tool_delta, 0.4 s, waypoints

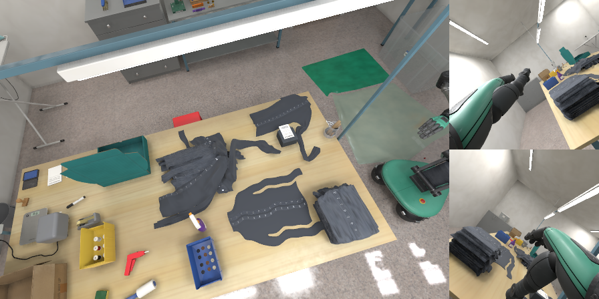R 1008 1083 565, -62 70 -36, -60 -71 -36, 96, tips 15 -12 123, 21 106 124, 4 106 125, -12 106 122, -28 103 103. L 1162 1083 156, -70 70 -12, 69 71 12, 0, tips 64 -95 79, 23 -81 105, 5 -84 111, -13 -79 106, -32 -69 91. Base. Camera 1450, -7 90 44, 100 8 0

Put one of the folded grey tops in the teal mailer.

R501500501500500500500t500500500i500500500m500500500r500500500l500500500 L499500501500500500500t499500500i500500500m500500500r500500500l500500500 B566526484
